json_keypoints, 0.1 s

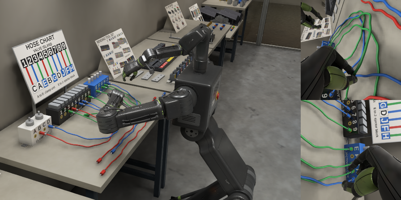R 525 -302 983, 36 -36 -86, 71 70 0, 14, tips 15 27 124, 15 67 125, 7 43 74, -10 40 66, -22 39 59. L 483 1 901, 51 -6 -86, -1 100 -8, 0, tips 13 -39 125, 16 -52 126, 6 -45 63, -10 -42 56, -22 -42 51. Base. Camera -299 1544 1804, 31 -85 -43, -93 -36 5
{"right": {"points": [482.0, -259.4, 1086.3, 513.2, -314.2, 982.9, 537.0, -290.6, 983.0], "thumb": [15.0, 26.6, 124.5], "index": [14.8, 66.8, 125.0], "middle": [6.6, 43.3, 74.0], "ring": [-9.8, 40.2, 66.2], "little": [-21.5, 39.3, 59.2]}, "left": {"points": [422.5, 8.9, 1004.5, 483.2, 11.3, 900.5, 483.5, -8.6, 902.1], "thumb": [13.3, -39.2, 125.1], "index": [16.5, -52.0, 125.8], "middle": [6.5, -44.9, 62.6], "ring": [-9.9, -42.5, 56.0], "little": [-21.8, -41.7, 51.1]}, "base": [0.0, 0.0, 0.000]}

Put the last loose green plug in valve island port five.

{"right": {"points": [482.3, -259.2, 1086.1, 513.5, -314.1, 982.7, 537.2, -290.5, 982.7], "thumb": [15.1, 26.4, 124.5], "index": [14.5, 67.2, 125.0], "middle": [6.5, 43.3, 74.0], "ring": [-9.9, 40.2, 65.5], "little": [-21.2, 39.2, 58.9]}, "left": {"points": [409.6, 6.7, 1026.3, 470.1, 10.3, 922.2, 470.8, -9.7, 923.9], "thumb": [16.2, -52.3, 121.0], "index": [18.4, -40.4, 121.9], "middle": [6.5, -44.4, 63.0], "ring": [-10.0, -42.7, 55.8], "little": [-21.2, -41.0, 51.4]}, "base": [0.1, 0.0, 0.000]}
